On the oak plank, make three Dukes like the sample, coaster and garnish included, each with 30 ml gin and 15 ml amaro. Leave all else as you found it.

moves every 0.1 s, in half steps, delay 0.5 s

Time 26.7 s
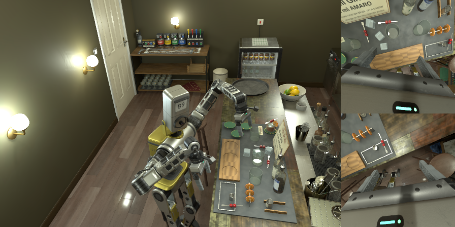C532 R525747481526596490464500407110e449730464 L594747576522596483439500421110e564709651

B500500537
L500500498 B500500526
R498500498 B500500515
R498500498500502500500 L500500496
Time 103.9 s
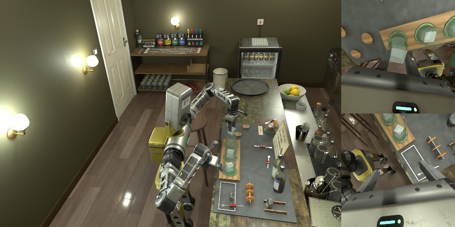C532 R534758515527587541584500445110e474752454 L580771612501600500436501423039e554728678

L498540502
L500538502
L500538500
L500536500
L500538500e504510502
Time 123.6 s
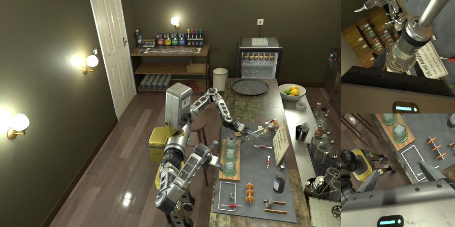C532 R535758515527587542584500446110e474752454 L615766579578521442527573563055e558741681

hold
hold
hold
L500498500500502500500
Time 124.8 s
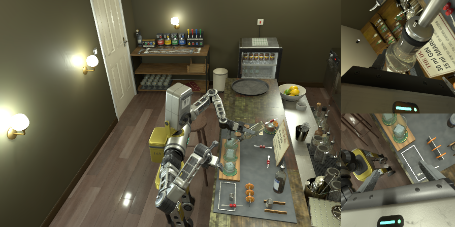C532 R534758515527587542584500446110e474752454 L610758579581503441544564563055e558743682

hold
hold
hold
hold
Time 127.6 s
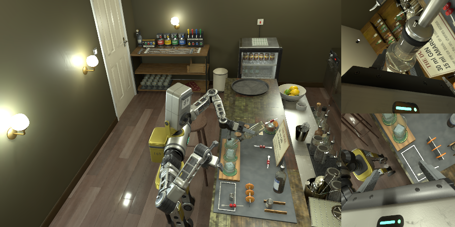C532 R534758515527587542584500446110e474752454 L610758579581503441544564563055e558743682

L502504500500500504500
L506510501501500508500
L514522502500500520500
L522536501498500530500e499486494
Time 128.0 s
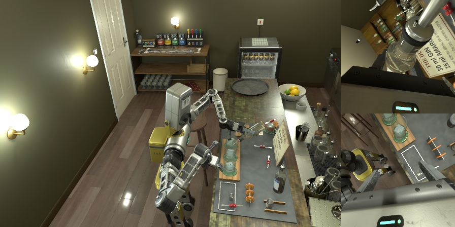C532 R534758515527587542584500446110e474752454 L610758579581503441544564563055e558743682

L522544501500500536500
L518546500499500538500
L514544502499498538500
L512540501500498536500
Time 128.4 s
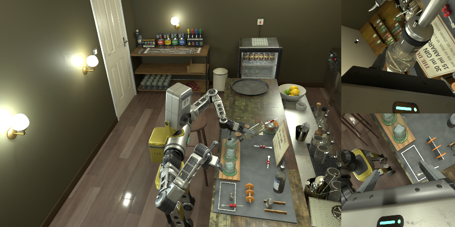C532 R534758515527587542584500446110e474752454 L611759579581505441542565563055e558743682

L508538501498500536500
L504540500497500538500
L500540500500500536500
L498540500500500536500
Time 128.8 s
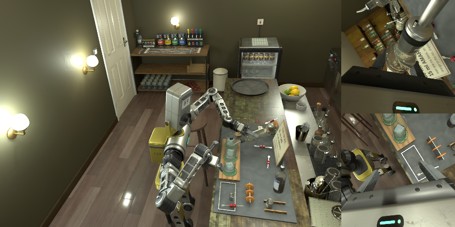C532 R535758515527587542584500446110e474752454 L615768579577525441524574563055e557740681

L496536502498500534500
L494530501499500528500e503494492
L494518501500500516500e504506497
L496506500499500506500
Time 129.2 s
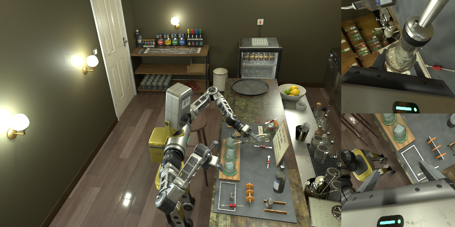C532 R534758515527587542584500446110e474752454 L617777579567544441502579562055e558737679

hold
hold
L508494533e489518529
L516492568e474530553
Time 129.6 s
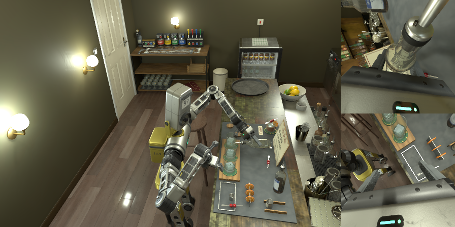C532 R534758515527587542584500446110e474752454 L617785580554559440483577561055e558733676

L521494597
L522498603
L522500599
L522500587500500496500
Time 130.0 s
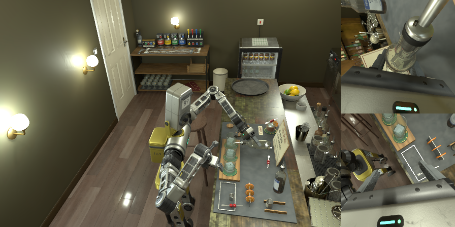C532 R534758515527587542584500446110e474752454 L616786579553560440481577561055e558734676

L518486554502500484500
L512470520504500470500
L506458501503500462500
L500456498501500462500
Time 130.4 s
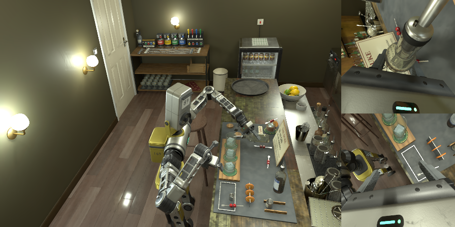C532 R534758515527587542584500446110e474752454 L620785597553560440480577560055e550741689

L498456500501500462500
L494456499501500462500
L490456499503502462500
L488458499503500462500
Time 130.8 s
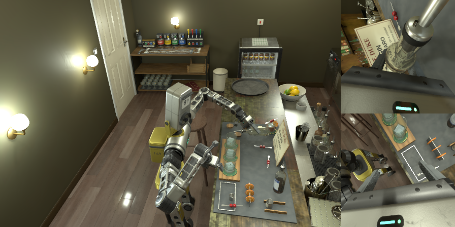C532 R535758515527587542584500446110e474752454 L624782610559555441489578561055e544746696

L484456500501500462500
L480452500501500462500
L478450499503500462500
L476454499502500464500
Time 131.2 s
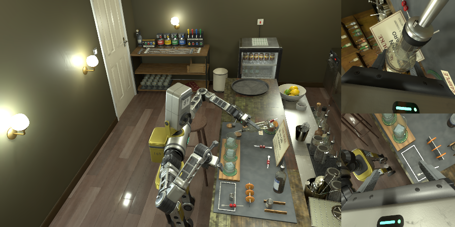C532 R535758515527587542584500446110e474752454 L624773610572536441511578562055e540749699

L484470500501500478500
hold
L500498500500500498500
L500500498
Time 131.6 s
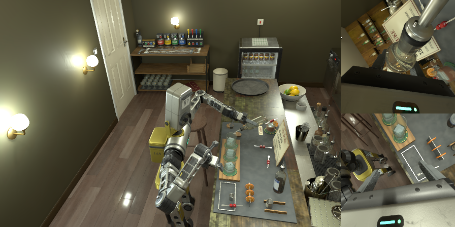C532 R535758515527587542584500446110e474752454 L620764610579516441532571563055e537755702

hold
hold
hold
hold
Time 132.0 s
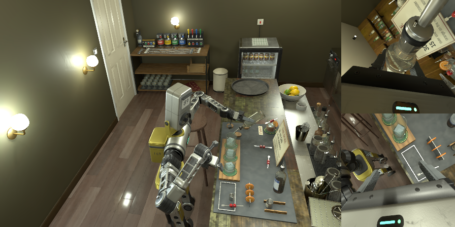C532 R534758515527587542584500446110e474752454 L617758609581503441543564563055e535757703

hold
hold
hold
hold
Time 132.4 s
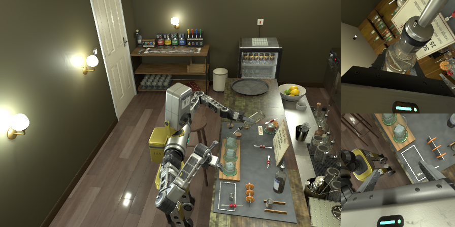C532 R534758515527587542584500446110e474752454 L617758609581503441543564563055e535757703

hold
hold
hold
hold
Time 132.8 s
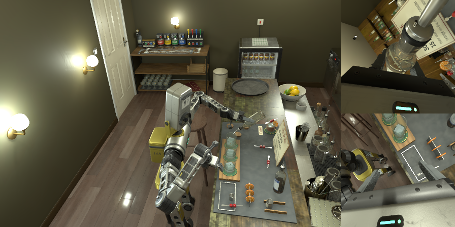C532 R534758515527587542584500446110e474752454 L617758609581503441543564563055e535757703

hold
hold
hold
hold
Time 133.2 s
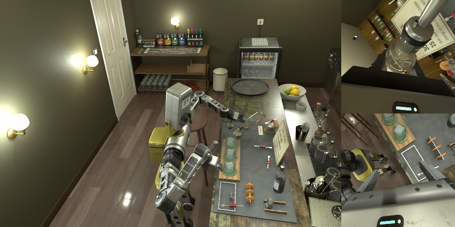C532 R534758515527587542584500446110e474752454 L617758609581503441543564563055e535757703

hold
hold
hold
hold
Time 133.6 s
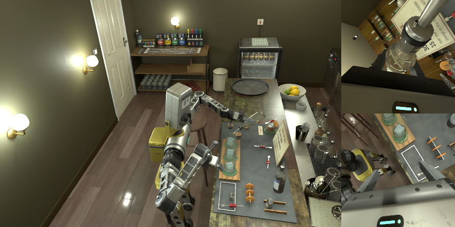C532 R534758515527587542584500446110e474752454 L617758609581503441543564563055e535757703

hold
hold
hold
hold
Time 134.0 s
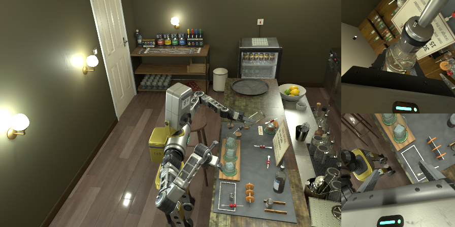C532 R534758515527587542584500446110e474752454 L617758609581503441543564563055e535757703

hold
hold
hold
hold
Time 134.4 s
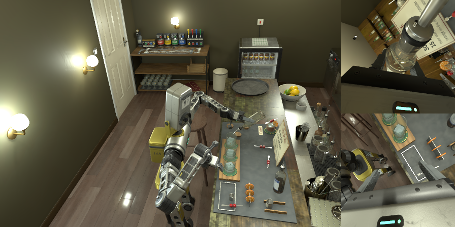C532 R534758515527587542584500446110e474752454 L617758609581503441543564563055e535757703

hold
hold
hold
hold
